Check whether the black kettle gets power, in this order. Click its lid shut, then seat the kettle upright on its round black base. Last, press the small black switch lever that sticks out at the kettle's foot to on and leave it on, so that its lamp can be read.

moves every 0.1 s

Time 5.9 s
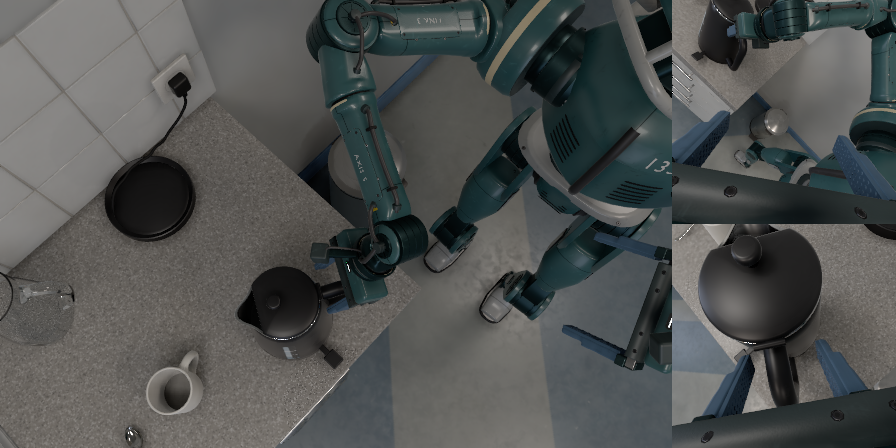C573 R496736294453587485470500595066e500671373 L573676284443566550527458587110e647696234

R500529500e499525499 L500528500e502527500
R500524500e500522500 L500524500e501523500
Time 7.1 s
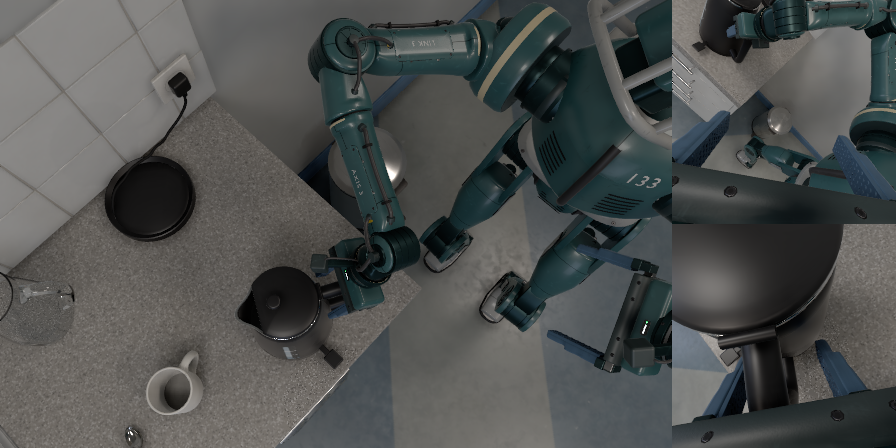C573 R496749294456588484467500594061e500685374 L573689284443566550527458587110e647710234

R499504498501494496460
R499502499500497499460
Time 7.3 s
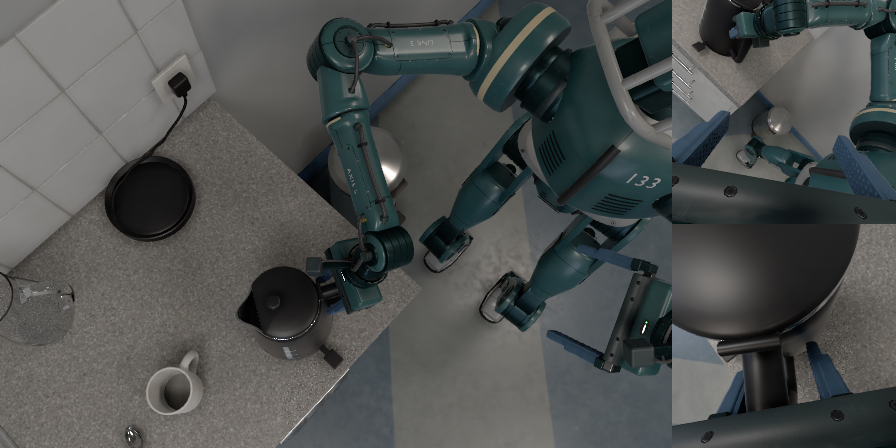C573 R495750293458589483463500593043e499686374 L573689284443566550527458587110e647710234

R500500500500499500460
R500500500500500500461
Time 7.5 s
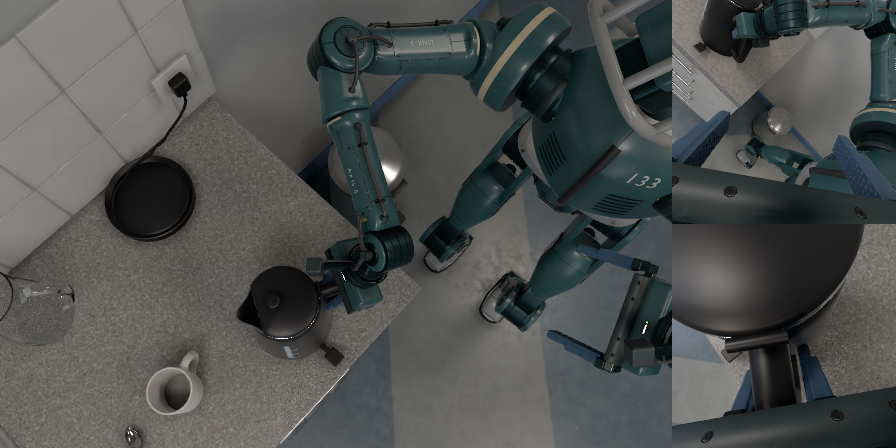C573 R496750293458589483463500593025e499686375 L573689284443566550527458587110e647710234

hold
hold
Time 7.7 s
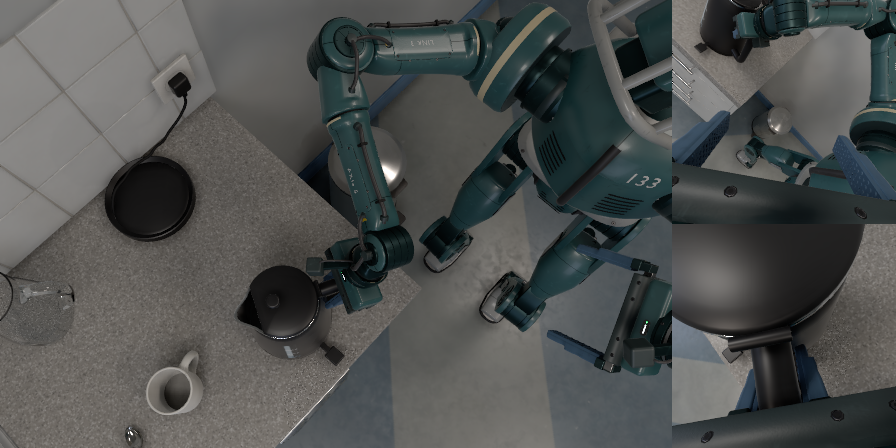C573 R496750293458589483463500593024e499686375 L573689284443566550527458587110e647710234

hold
hold
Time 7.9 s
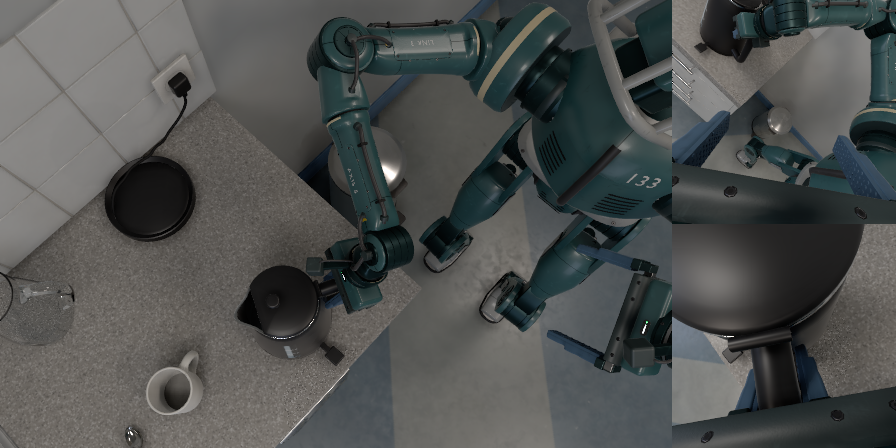C573 R496750293458589483463501593024e499686375 L573689284443566550527458587110e647710234

hold
R499491500500500502500e504487501
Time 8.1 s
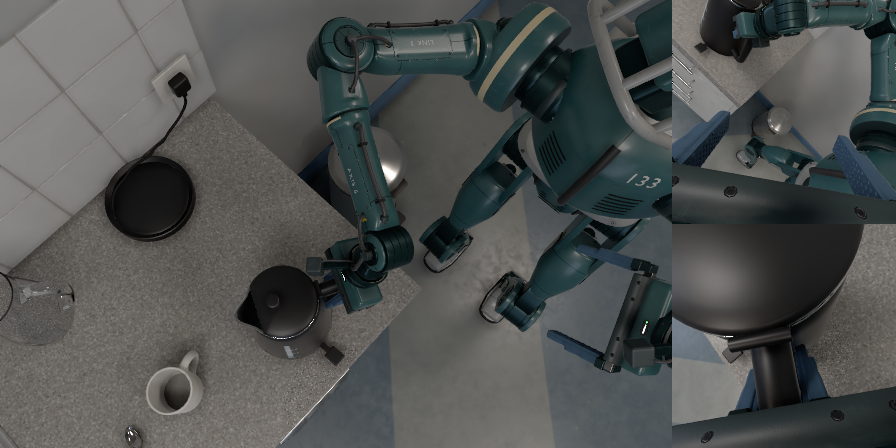C573 R496750293458589483463501593024e499686375 L573689284443566550527458587110e647710234

R498482501e507479502
R497473501499499503500e507479506
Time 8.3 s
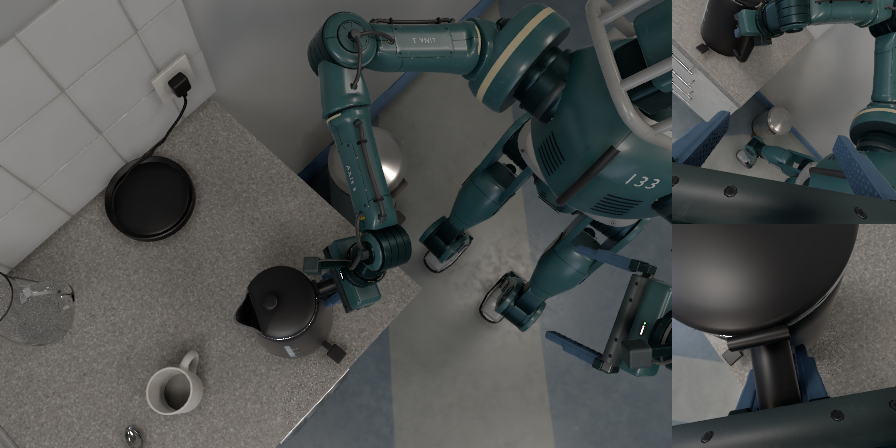C573 R495748294461591485463499593024e500682375 L573689284443566550527458586110e647710234

R495467502497500505500
R495461503
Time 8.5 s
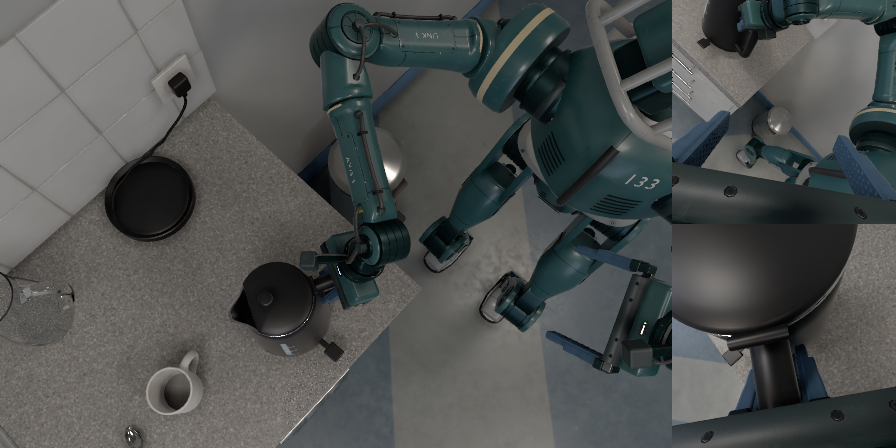C573 R494742295459590484463500593024e501679376 L573689284443566550527458586110e647710234

R495465505
R496477503
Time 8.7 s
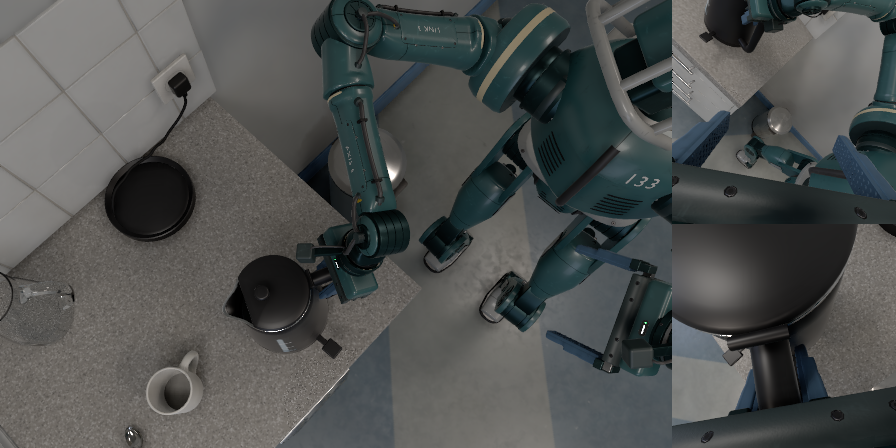C573 R493736296459590483463500593024e502677379 L573689284443566550527458586110e647710234

hold
hold
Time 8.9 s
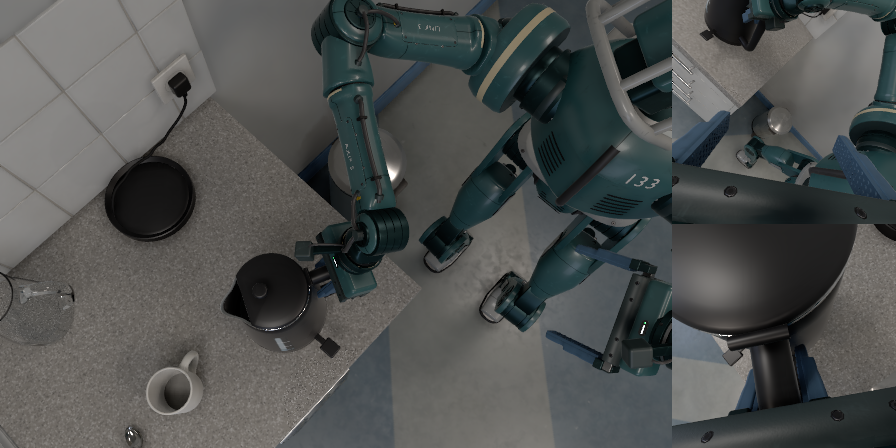C573 R492736296458589483463500593024e502676379 L573689284443566550527458586110e647710234

hold
R501494500498500505500
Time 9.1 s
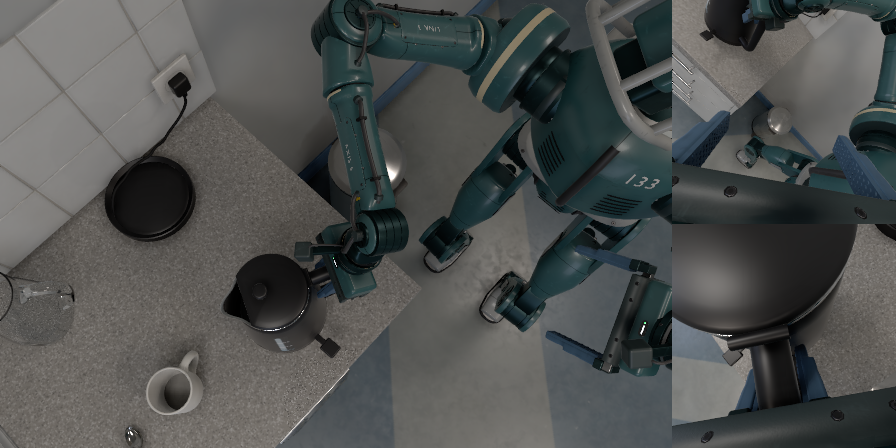C573 R492736296459589483463500593024e502676379 L573689284443566550527458586110e647710234

R501494500498500506500
R496494504498500506500
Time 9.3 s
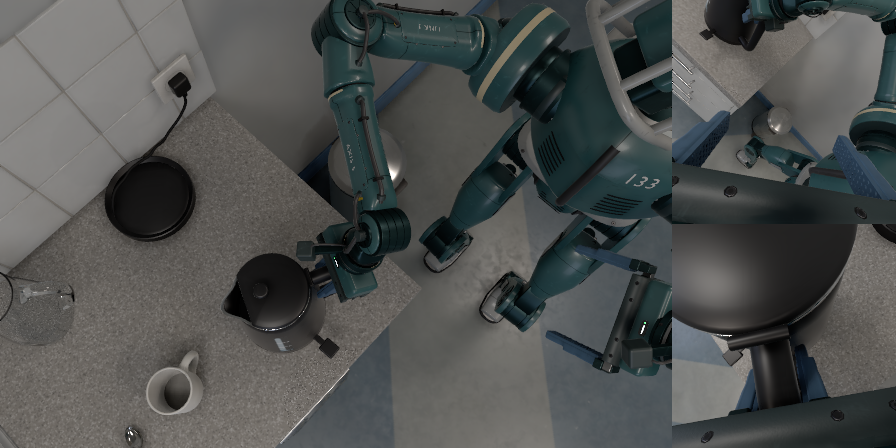C573 R492736296457589483463500593024e502676379 L573689284443566550527458586110e647710234

R487494512498500505500
R475494522e493507525
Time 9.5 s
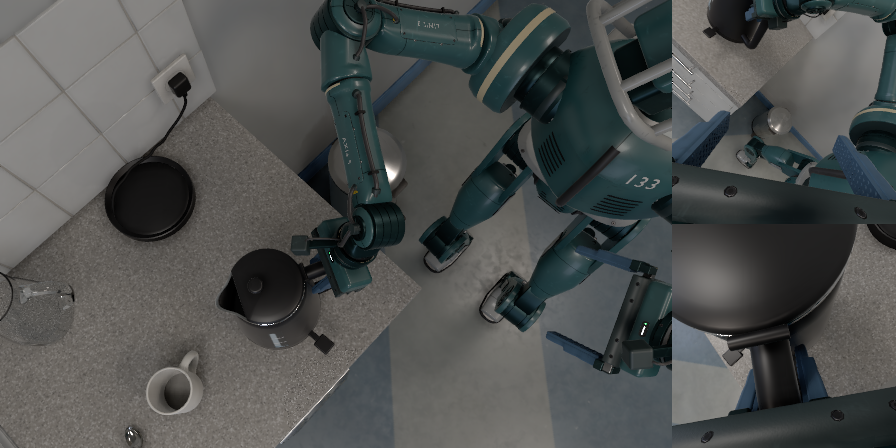C573 R489736299456588482463500593024e502677382 L573689284443566550527458586110e647710234

R466495530499499504500e495505531
R461495534e498501535
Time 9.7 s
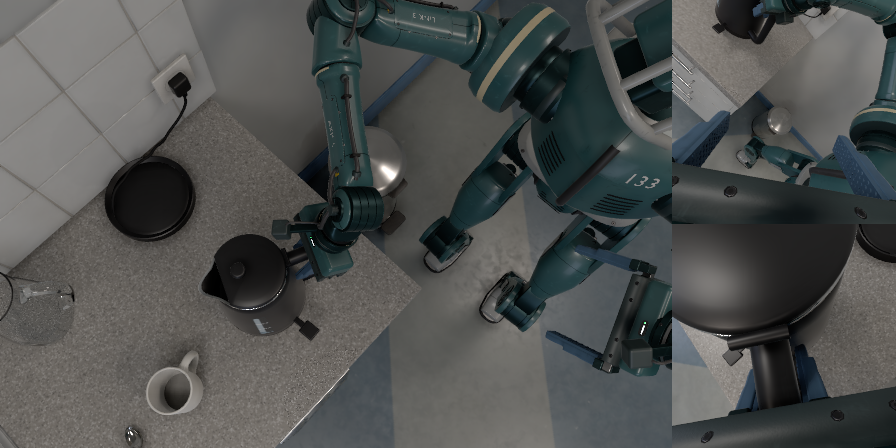C573 R481736305457588482461500592024e500679388 L573689284443566550527458586110e647710234

R459494535499499505500e500501535
R459493535e502500532
